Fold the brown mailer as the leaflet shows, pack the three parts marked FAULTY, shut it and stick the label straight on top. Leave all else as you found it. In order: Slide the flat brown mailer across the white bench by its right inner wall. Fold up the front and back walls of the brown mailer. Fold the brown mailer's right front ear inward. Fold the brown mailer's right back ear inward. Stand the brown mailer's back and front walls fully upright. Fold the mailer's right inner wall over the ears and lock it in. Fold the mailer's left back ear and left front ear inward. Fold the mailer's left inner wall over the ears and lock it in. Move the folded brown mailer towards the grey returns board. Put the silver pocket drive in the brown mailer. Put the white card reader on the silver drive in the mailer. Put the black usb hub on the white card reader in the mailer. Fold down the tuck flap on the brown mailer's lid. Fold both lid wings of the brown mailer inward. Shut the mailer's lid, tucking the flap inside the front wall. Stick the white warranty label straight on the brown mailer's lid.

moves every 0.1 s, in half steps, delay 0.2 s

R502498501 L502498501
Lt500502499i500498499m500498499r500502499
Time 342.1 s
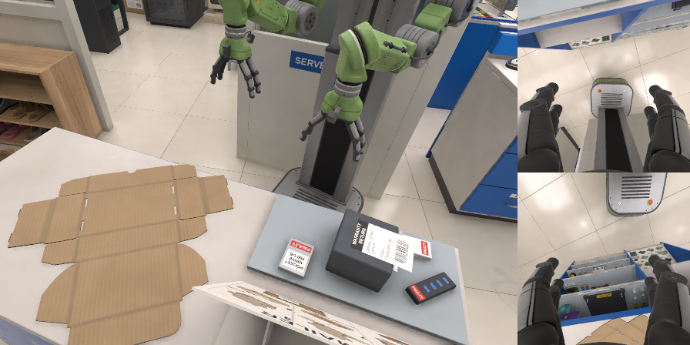C543 R491616474500600500585500448126t518426647i518574647m482574647r482426647e542579526 L559622411500600500415500552126t518574647i518426647m482426647r482574647e614575463

Lt500510495i500490495m500490495r500510495
Lt500519488i500480489m500480489r500520489
Lt500522484i500476485m500476485r500524485
Lt500517486i500481487m500481487r500519487
hold
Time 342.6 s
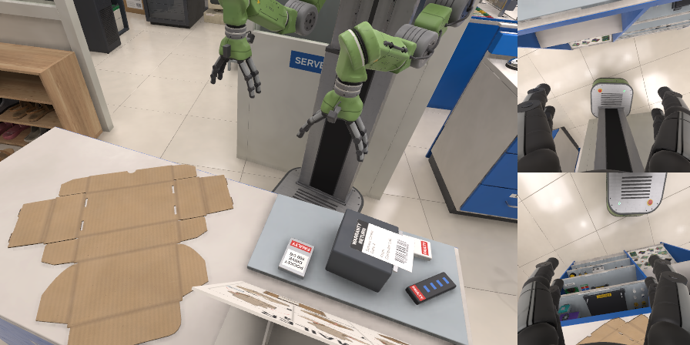C543 R491616474500600500585500448126t518426647i518574647m482574647r482426647e542578526 L559622411500600500415500552126t518596633i518404635m482404635r482596635e614575463

Li500496496m500496496r500504496
hold
hold
hold
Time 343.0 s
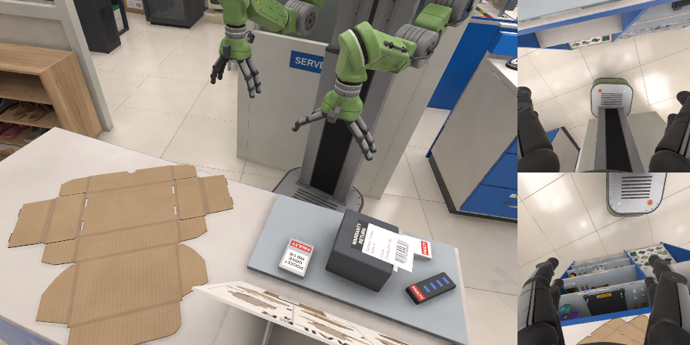C543 R491616474500600500585500448126t518426647i518574647m482574647r482426647e542578526 L559622411500600500415500552126t518601627i518398629m482398629r482602629e614575463

Re497510496 Le500498500
hold
hold
hold
hold
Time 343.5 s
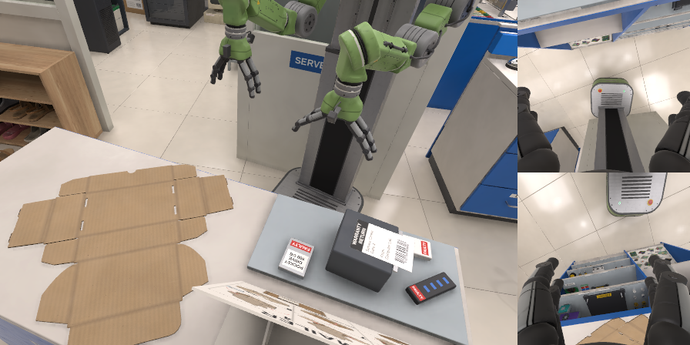C543 R491616474500600500585500448126t518426647i518574647m482574647r482426647e542580526 L559622411500600500415500552126t518601627i518398629m482398629r482602629e614574463

B500499501
B502494505
B504486512
B507478520
L494500503 B510471527
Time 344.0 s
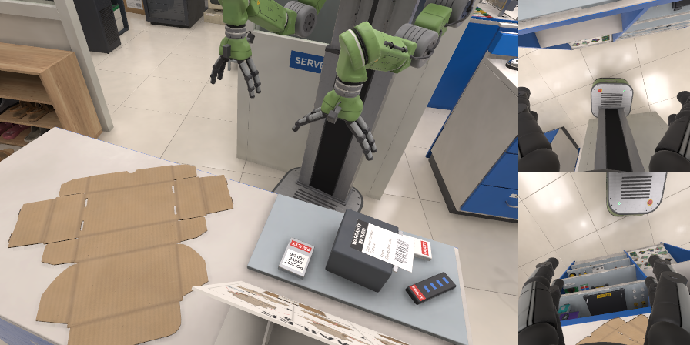C543 R491615473500600500586500449126t518426647i518574647m482574647r482426647e539580526 L559622411500600500414500551126t518601627i518398629m482398629r482602629e612574464

B513464532
B515457538
B517451543
B519447548
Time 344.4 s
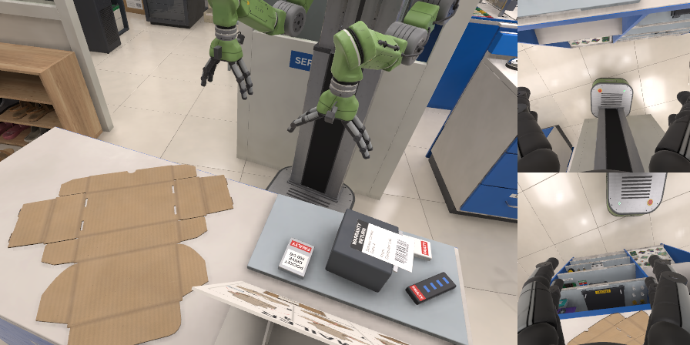C543 R480616467500600500590500457126t518426647i518574647m482574647r482426647e524580523 L553622411500600500410500543126t518601627i518398629m482398629r482602629e602574469

B520443552
B522440555
B523437557
B524436557
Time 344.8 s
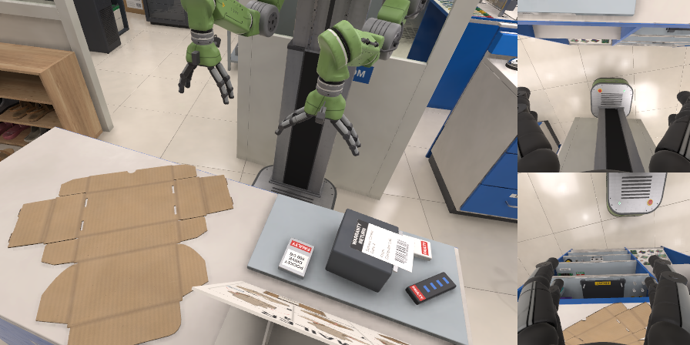C543 R466616456500600500595500469126t518426647i518574647m482574647r482426647e500580517 L546622411500600500405500531126t518601627i518398629m482398629r482602629e585574474

B524435559
B524435559
B523437558
R502500501 B521440554
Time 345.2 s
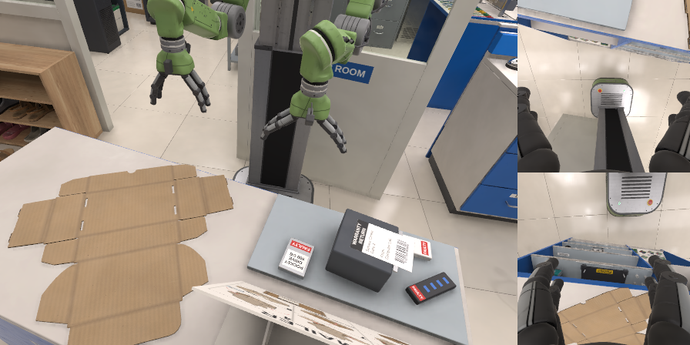C543 R449616437500600500599500488126t518426647i518574647m482574647r482426647e473580505 L536622408500600500401500512126t518601627i518398629m482398629r482602629e565574478

B520443552
B519446548
B518452544
B515457539
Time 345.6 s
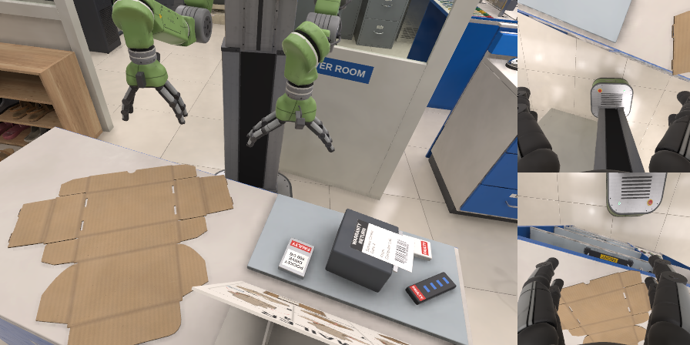C543 R438616422500600500600500502126t518426647i518574647m482574647r482426647e451580491 L529622405500600500400500498126t518601627i518398629m482398629r482602629e546574478

B512464533
B510470526
B508478520
B505485513
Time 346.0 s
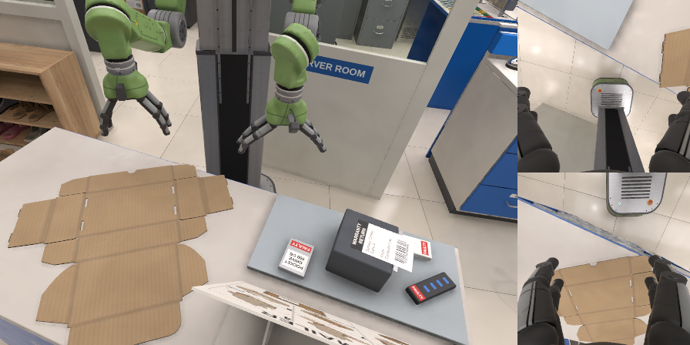C543 R432616409500600500599500512126t518426647i518574647m482574647r482426647e439580480 L524622401500600500401500488126t518601627i518398629m482398629r482602629e534574476

B502493507
hold
hold
hold
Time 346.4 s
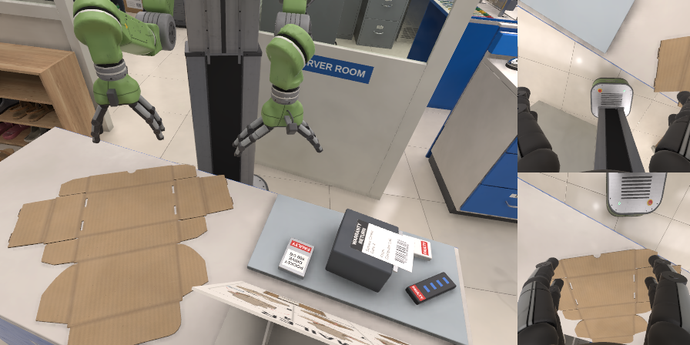C543 R430616405500600500599500516126t518426647i518574647m482574647r482426647e436580477 L522622400500600500401500484126t518601627i518398629m482398629r482602629e531574476

hold
hold
R481502464496476503500t500502500i500499500m500499500r500501500e497490473 L463498473493498501500t500498501i500502501m500502501r500498501
R465502431493454505500t500507500i500493500m500493500r500507500e494482449 L431498446485496498500t500499500i500501501m500501501r500499501
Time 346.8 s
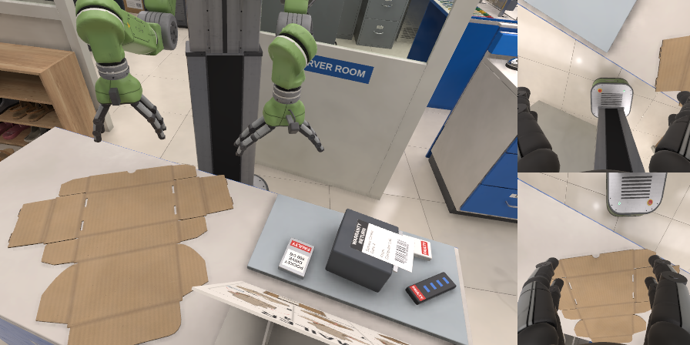C543 R431616405500600500599500516126t518426647i518574647m482574647r482426647e436580477 L523622401500600500401500484126t518601627i518398629m482398629r482602629e531574476

R457500412491444504500t500512500i500488500m500488500r500512500 L414496432482494499500t500493505i500511508m500511508r500489508
R457500412491442504500t500511500i500489500m500489500r500511500 L414498432481494501500t500498502i500503502m500503502r500497502
R458500411490440506500t500508499i500490499m500490499r500510499 L414496432480494503500t500495503i500506504m500506504r500494504
R457500412489440508500t500505500i500489500m500489500r500511500 L415496435478494502500t500486508i500520510m500520510r500480510
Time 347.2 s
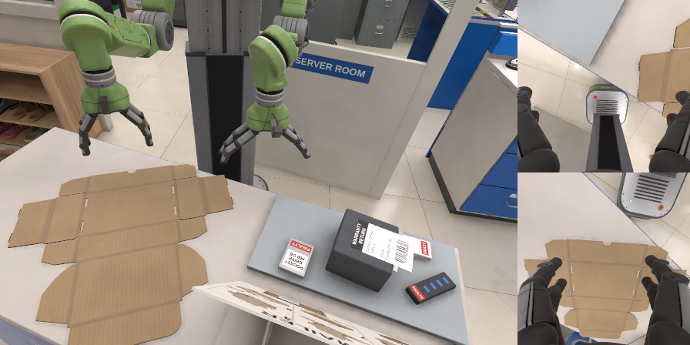C543 R423617388498600495587504550108t518438647i518562647m482562647r482438647e434577464 L507622387501599490402499481126t518596631i518405634m482405634r482595634e526576467

R456500414487442507500t500505500i500489500m500489500r500511500 L413494434478494502500t500497502i500503502m500503502r500497502
R458500415488442505500t500506500i500488500m500488500r500512500 L413496434479494500500t500504498i500494495m500494495r500506495
R458500415488442505500t500507500i500490500m500490500r500510500 L415496435481494501500
R457500412490442506500t500508500i500496500m500496500r500504500 L416496433480494503500i500493495m500493495r500507495
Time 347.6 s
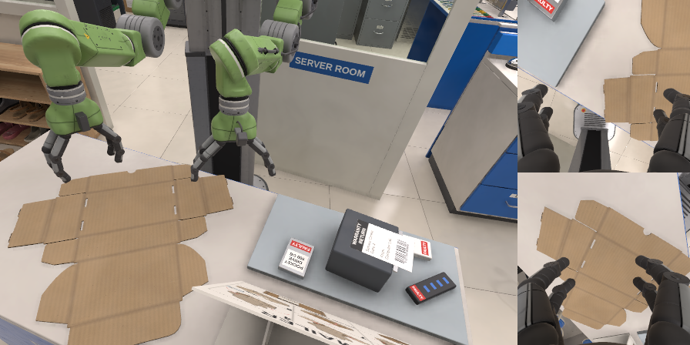C543 R415617372498599489563510577091t518444647i518551647m482551647r482449647e430575451 L492621374501598478403496477126t518590635i518413639m482413639r482587639e517575457

R457500412489440508500t500508500i500497500m500497500r500503500 L416496433478494502500
R457498412487440507500t500501500i500494499m500494499r500506499 L420496438481494501500
R459498413488442505500t500511499i500476496m500476496r500524496 L450496463486496501500
R459498413488442505500t500502500i500501500m500501500r500499500 L482496488
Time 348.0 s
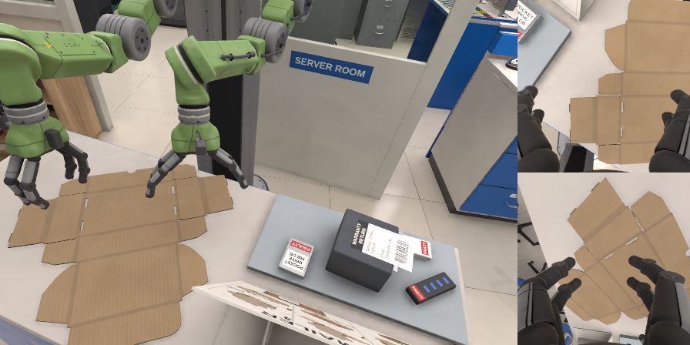C543 R405618351501598481520518596073t518454647i518542647m482542647r482458647e424570436 L472621358503594465404493473126t518596631i518404633m482404633r482596633e507570448

R458498415487442507500t500502500i500507501m500507501r500493501
R461498421487446507500
R475496450493464505500
hold
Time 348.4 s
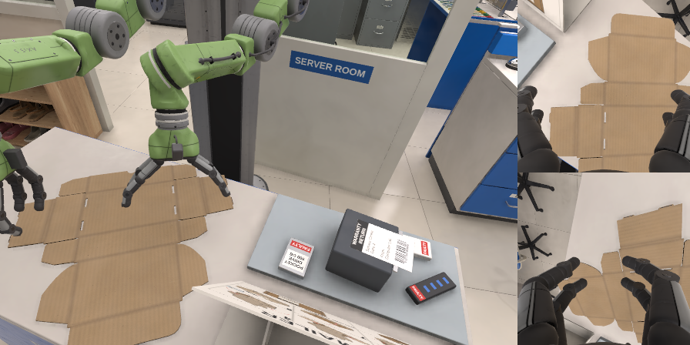C543 R397618335506597477484524596067t518457647i518540647m482540647r482460647e417561421 L469620356503592462404492473126t518596631i518404633m482404633r482596633e506570448

R500498500497498501500
hold
hold
hold
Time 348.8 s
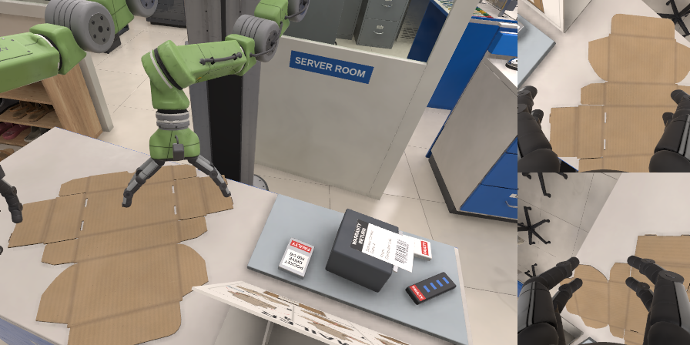C543 R395618330507597476474525593069t518457647i518543647m482543647r482457647e415559419 L469621356503592462404492473126t518596631i518404633m482404633r482596633e506570448

hold
R503496504 L504500502
R504496505 L505498503
hold
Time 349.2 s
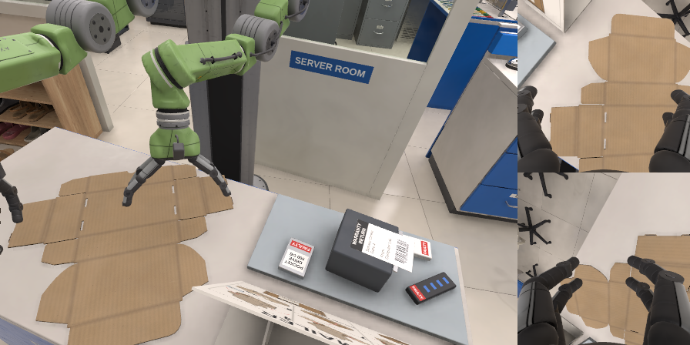C543 R395618330507597475474526593069t518457647i518543647m482543647r482457647e416559419 L469620356503592462404492473126t518596631i518404633m482404633r482596633e506570448

hold
hold
hold
R501502503 L501504503
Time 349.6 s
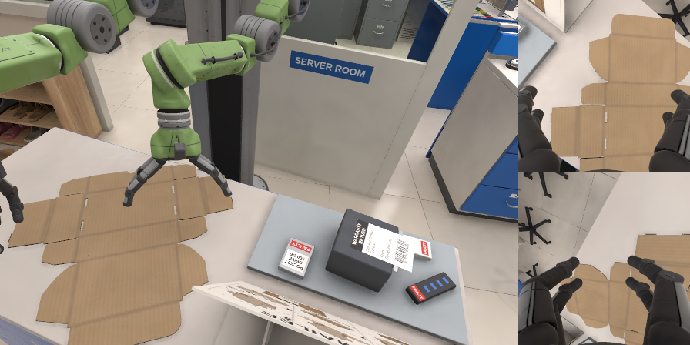C543 R396618330507597475474526593069t518457647i518543647m482543647r482457647e416559420 L470620356503592462404492473126t518596631i518404633m482404633r482596633e506570448

R501516503e498516495 L501516503e497512496
R501532503e498534495 L501534503e499530497
R503546504e498544495 L503546504e499542497
R502546501e500542496 L502548501e499544497
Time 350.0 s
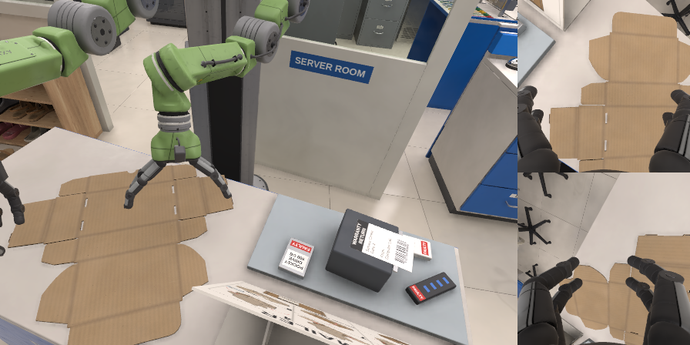C543 R395622330507597475474526593069t518457647i518543647m482543647r482457647e416563419 L470624356503592462404492473126t518596631i518404633m482404633r482596633e506573448

R504540502e499542497 L502540501e498542495
R503526504e499534497 L503528504e498534495
hold
R501498503
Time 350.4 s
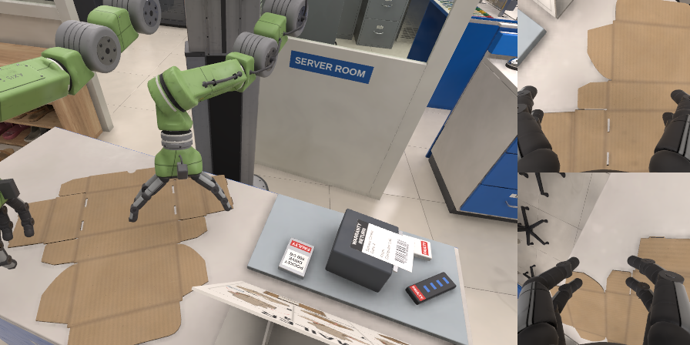C543 R396631330507597475474526593069t518457647i518543647m482543647r482457647e416572419 L470633356503592462404492473126t518596631i518404633m482404633r482596633e506582448

hold
hold
hold
R496522498 L496524495
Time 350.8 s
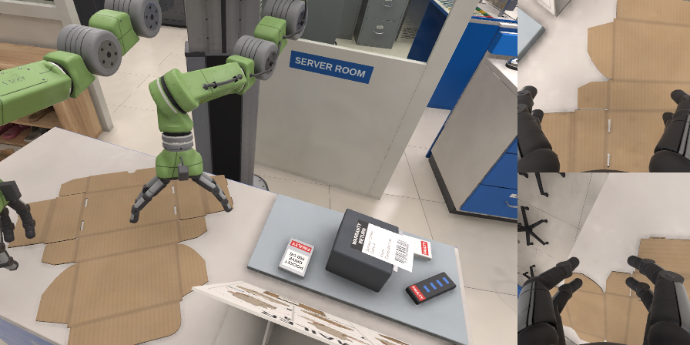C543 R395631330507597475474526593069t518457647i518543647m482543647r482457647e416572419 L470633357503592462404492473126t518596631i518404633m482404633r482596633e506583448

R492546493 L491546491
R493552496 L490552492502500501500
R495538497 L493540496
R499520502 L499522502
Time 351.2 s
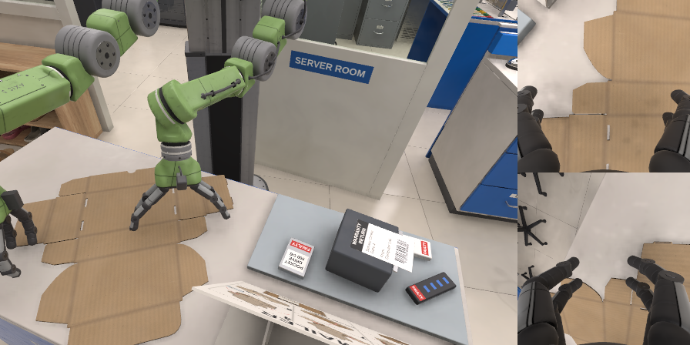C543 R394640329507597476474525593069t518457647i518543647m482543647r482457647e415572418 L468642355503593463404492473126t518596631i518404633m482404633r482596633e505583446

R502508505
hold
Ri500503500
R501506510498502499500m500503500 L502504505499502502500
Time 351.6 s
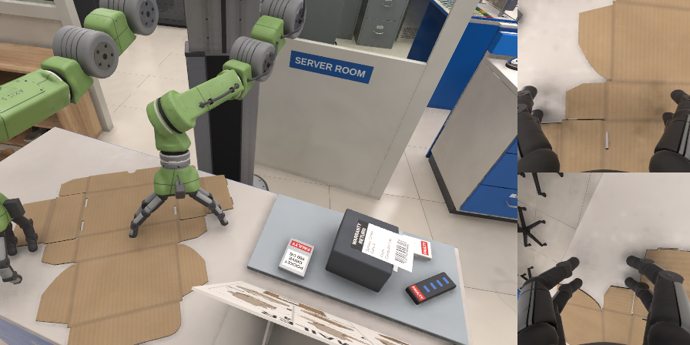C543 R394640329507597475474526593067t518457647i518541646m482541646r482457647e414572417 L468643355503593462404492473126t518596631i518404633m482404632r482596633e505583445

R494504540498508499500m500504501 L502500517499510502500
R488502576496516498500i500504501 L501498530499516502500
R489500594496522498500i500505501m500505501 L504498534499520502500
R492500594496522500500i500505501m500506501 L503498531499522502500
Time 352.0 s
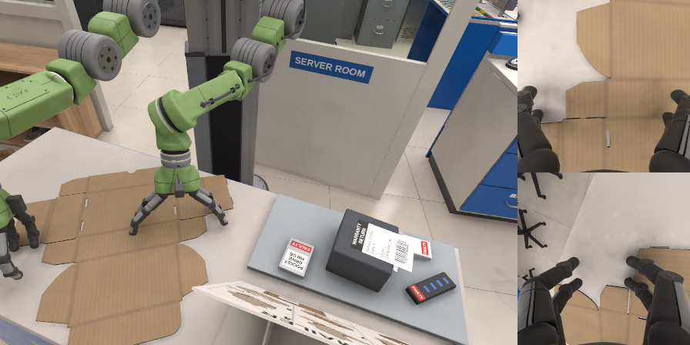C543 R392640337505596473481527594068t518457647i518541646m482540647r482457647e415579425 L468643358500592462402492480126t518596631i518404633m482404632r482596633e506585448

R493502587496522500500m500506500 L504500525501522503500
R495502584496522498500i500504500 L504500523501522503500
R495504584496522498500m500505500 L502500522500520500500
R497504585496522498500 L501500523500520500500m500499499
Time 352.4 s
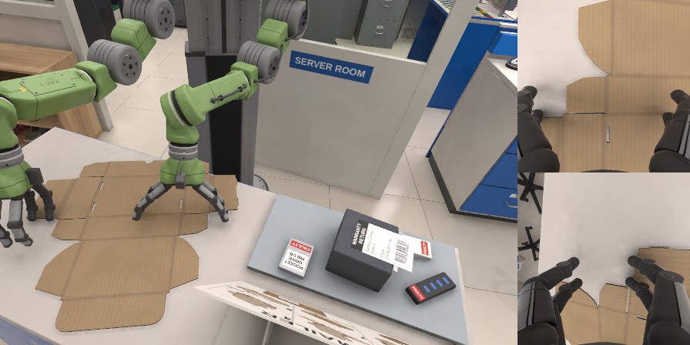C543 R390640355501595469496531595070t518457647i518543647m482543647r482457647e419589442 L468643363493592463400491497126t518596631i518404633m482404633r482596633e509588453

R499504589496522500500 L500500525499520502500
R501504590497522501500 L502500526499522502500
R503504591497522501500 L500500525502522501500m500498499
R504504589496522500500 L500500525502520501500
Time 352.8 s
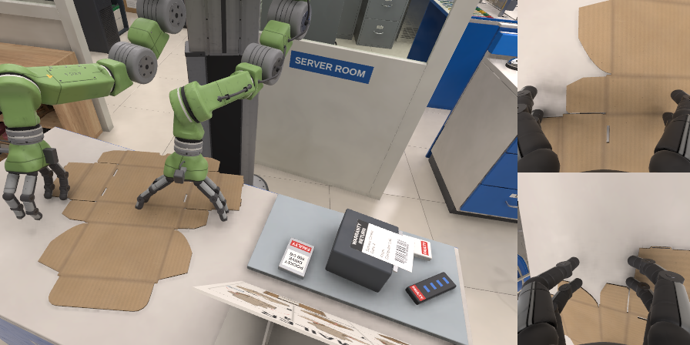C543 R389639370497594467509533594070t518457647i518543647m482543647r482457647e425595458 L467643367489592463401492510126t518596631i518404633m482404633r482596633e512591457

R505504590496522500500 L497500526499520502500
R507504591497522501500m500505500 L496500528499520502500
R509502592497522501500 L495500529500522500500
R510502585497520501500 L494498527502520501500m500501501
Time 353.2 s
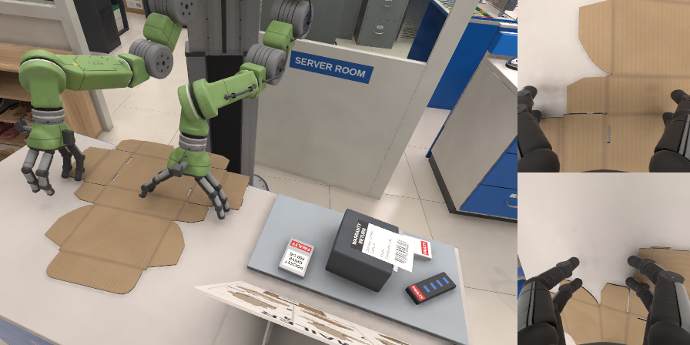C543 R389639389490593465525536590070t518457647i518543647m482542647r482457647e433598474 L466643373482592466404492527126t518596631i518404633m482401631r482596633e514593461

R508502557 L497498519m500502501
R504504525500506500500 L501498507499504502500
R502504505500502500500
L500500500
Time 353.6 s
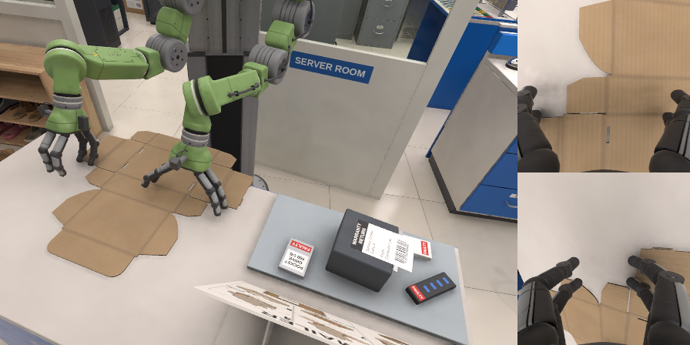C543 R390639399487593465531538587070t518457647i518543647m482544647r482457647e438598484 L466643376480592468406491534126t518596631i518404633m482403632r482596633e516593463

hold
Lm500501500
Rm500503500 L499500502
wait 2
Lm500499500
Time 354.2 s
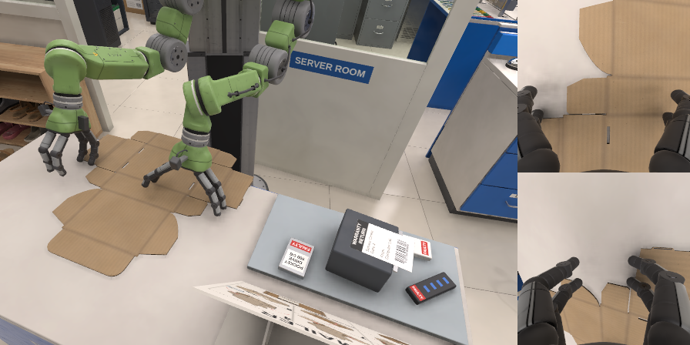C543 R390639398487593465531537587070t518457647i518543647m482544646r482457647e438598484 L466643376480592467406492534126t518596631i518404633m482405633r482596633e515593463

Ri500502500 Lm500499499
Rm500502500
R505486507 L500486500
R507454516e503500504 L499460502m500499500
R506440517i500500501m500500501e502500501 L501452503
R505462512i500498500m500498500 L503470504
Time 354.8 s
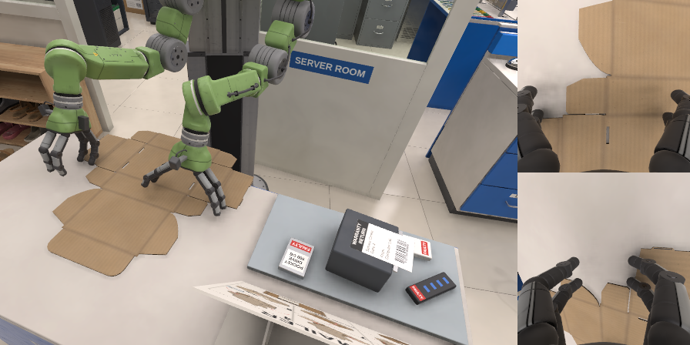C543 R391635400487593465532537587072t518457647i518545647m482545646r482457647e439598484 L465640376480592468406491534126t518596631i518404633m482404633r482596633e515593463

R503488506
hold
hold
R503498499
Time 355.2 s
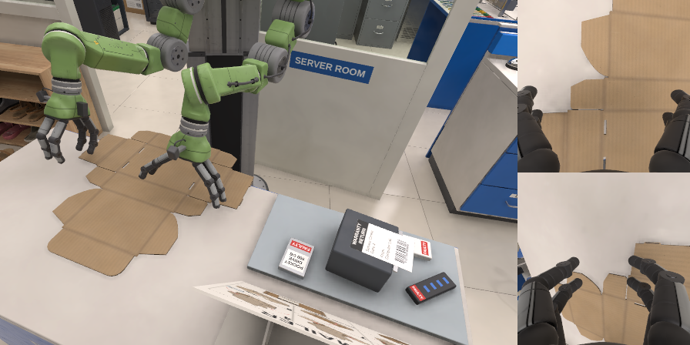C543 R391631401487593465532538587070t518457647i518543647m482544646r482457647e439598485 L465636376480592467406491534126t518596631i518404633m482403632r482596633e515592463

R505498498 L506498501 B500500498
R508498498500498500500 L511498501500498500500 B500500496
R512498495 L513498501 B499500494
R514498492500496500500 L516500500500496500500 B499499493
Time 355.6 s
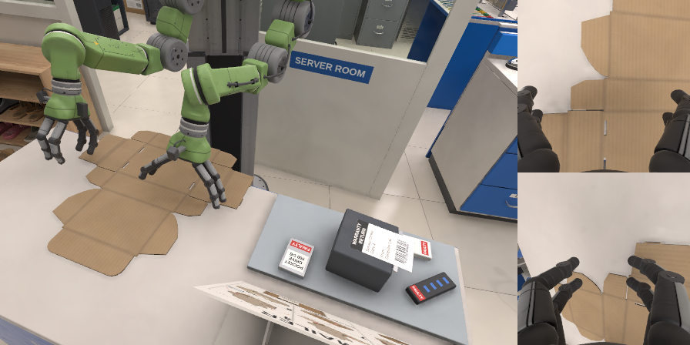C543 R391631401487593465532537587070t518457647i518543647m482543646r482457647e438598485 L466636376480592468406491534126t518596631i518404633m482403632r482596633e515592463

R517498489500496500500 L522500498500496500500 B499498491
R521498487500496500500 L524498497500496500500 B499498490
R523498483500494500500 L527498497500494500500 B498499488
R527498481498494499500 L531498497500494500500 B498499486
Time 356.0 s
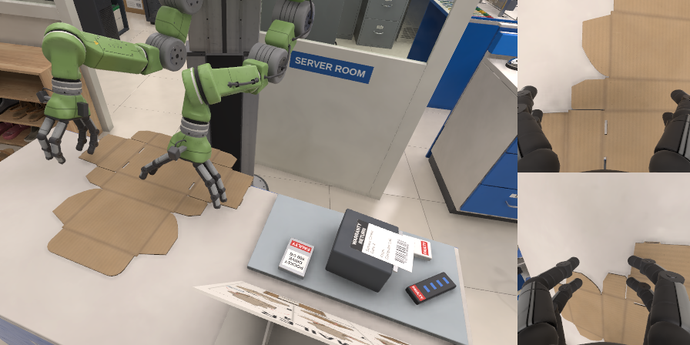C543 R391631401487593465532537587070t518457647i518543647m482543646r482457647e437598485 L466636376480592468406491534126t518596631i518404633m482403632r482596633e515592463

R531498481498494499500 L536498497500494500500 B498498484
R534498480500494500500 L539498496500494500500 B498497483
R533500477500492500500 L540500494500492500500 B498497482
R535500474500492500500 L542500494500492500500 B498498480
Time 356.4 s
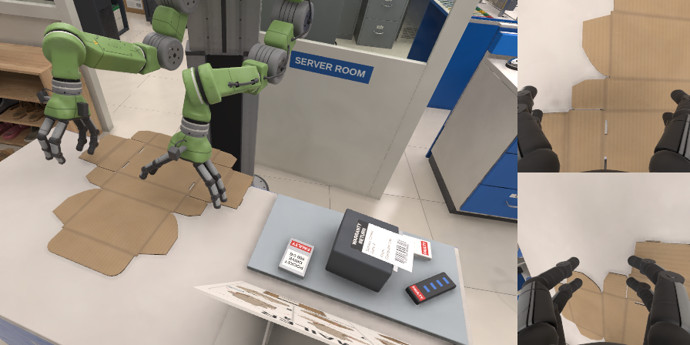C543 R392631401488593465531537587070t518457647i518543647m482543646r482457647e434598487 L466636376479592468406491534126t518596631i518404633m482403632r482596633e515593463

R539498471500490500500 L547500494500492500500 B498498479
R541498470500490500500 L550498496500490500500 B498497478
R543498471498490499500 L551498494500490500500 B497497477
R544498470498490499500 L551500494498490499500 B497497476
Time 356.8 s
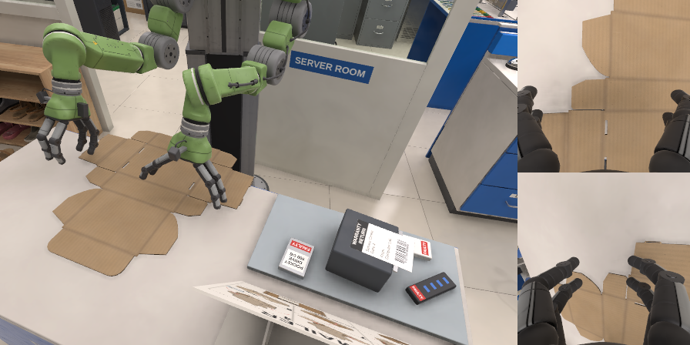C543 R392631400488593465531537588070t518457647i518543647m482543646r482457647e430598488 L466636376479592468406491534126t518596631i518404633m482403632r482596633e514594463

R544498470498490499500 L551498494498490499500 B497497476
R547498469500490500500 L556500494501490498500 B498496475
R546498466500490500500 L555498492501490498500 B497497475
R547498464498490499500 L555500492500490500500 B497497475
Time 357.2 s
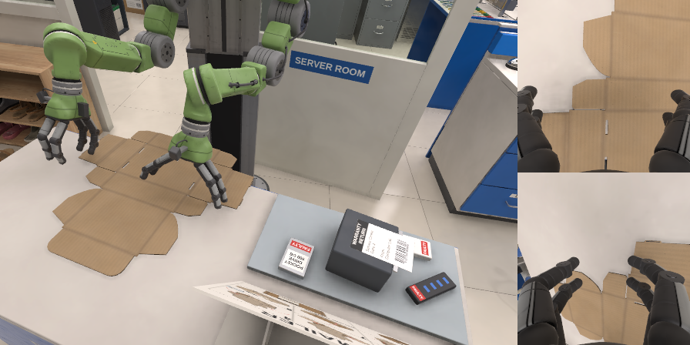C543 R392631401488593465531537587070t518457647i518543647m482543646r482457647e426598490 L466636376479592467406491534126t518596631i518404633m482403632r482596633e513595463

R547498464498490499500 L557500492500490500500 B497497475
R548498467500490500500 L557498495500488500500 B497496475
R547498469500490500500 L556498494500488500500 B497497475
R547500469500490500500 L553498495498490499500 B497497475
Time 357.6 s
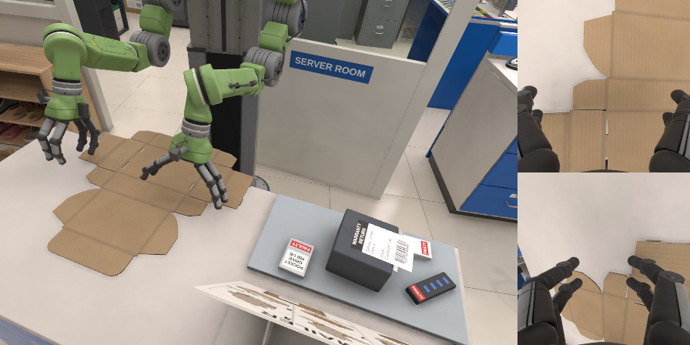C543 R392631400487593465531537587070t518457647i518543647m482543646r482457647e423598491 L467636376479592468406491533126t518596631i518404633m482403632r482596633e512596464

R545498468498490499500 L551498494498490499500 B497497475
R545498468498490499500 L552500492501490498500 B497497476
R541498470498490499500 L550500493501490498500 B498497477
R541498472500490500500 L548498492500492500500 B498497478
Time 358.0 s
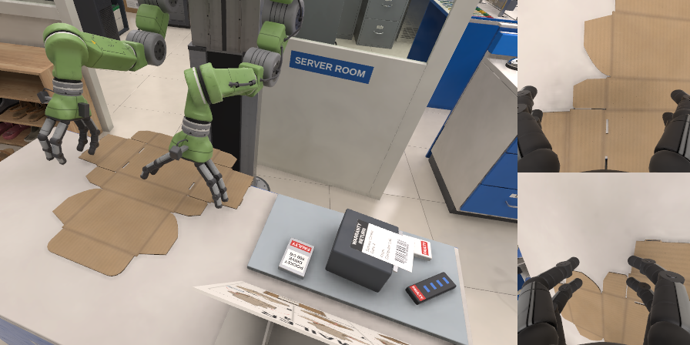C543 R392631400487593465531537587070t518457647i518543647m482543646r482457647e420598493 L467636376480592468406491533126t518596631i518404633m482403632r482596633e511596464

R539498471500490500500 L547498494500492500500 B498497479
R538498473500492500500 L544500495500492500500 B498497480
R534498475498492499500 L540500497498492499500 B498498481
R532498479498492499500 L539498496498492499500 B498498482
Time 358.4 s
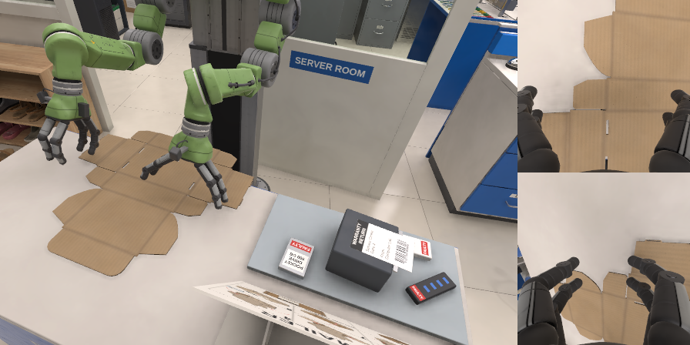C543 R392631400487593465531537588070t518457647i518543647m482543646r482457647e418598493 L467636376480593468406491533126t518596631i518404633m482403632r482596633e509597465

R529498480500494500500 L536498497500494500500 B498498484
R529500481500494500500 L531498497500494500500 B498498486
R525500484 L527500497500494500500 B498498487
R521498487498496499500 L524500497 B499498488
